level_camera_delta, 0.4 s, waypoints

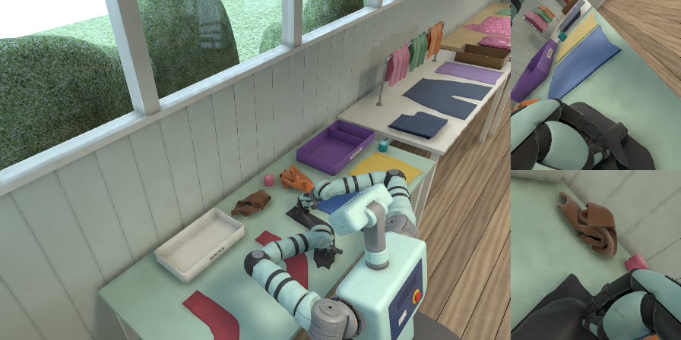R 169 1224 1327, -4 100 4, -72 -5 69, 0, tips 15 39 102, 18 50 105, 4 46 104. L 247 1224 1069, 1 100 0, -40 1 -92, 0, tips 15 -39 102, 19 -49 106, 5 -45 104. Base. Camera 1267, -3 59 80, 100 5 0

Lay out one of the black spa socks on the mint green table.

R491520496500500500500t504530479i498474486m500488494 L492520496500500500500t504467476i497529484m499512493 B500500500
